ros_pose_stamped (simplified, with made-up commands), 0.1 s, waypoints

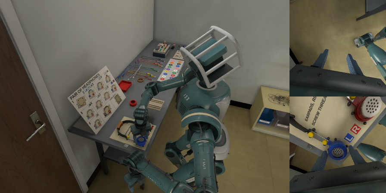R 348 112 44, -1 0 -100, -81 -59 0, 65. L 304 400 66, 1 1 -100, -59 -81 -1, 57. Base. Camera 177 812 950, 16 -76 -62, -98 -20 0
right_pose: {position: {x: 0.3478, y: 0.1125, z: 0.0437}, orientation: {x: 0.893, y: -0.451, z: -0.003, w: 0.001}}
right_gripper: {position: 0.0650}
left_pose: {position: {x: 0.3036, y: 0.3998, z: 0.0663}, orientation: {x: -0.951, y: 0.308, z: -0.004, w: 0.004}}
left_gripper: {position: 0.0569}
base: {forward: 0.0000, left: 0.0000, turn_left: 0.000}

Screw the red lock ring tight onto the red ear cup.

right_pose: {position: {x: 0.3487, y: 0.1106, z: 0.0610}, orientation: {x: 0.891, y: -0.453, z: -0.004, w: 0.001}}
left_pose: {position: {x: 0.3036, y: 0.3998, z: 0.0662}, orientation: {x: -0.951, y: 0.308, z: -0.006, w: 0.000}}
base: {forward: -0.0004, left: -0.0002, turn_left: 0.001}
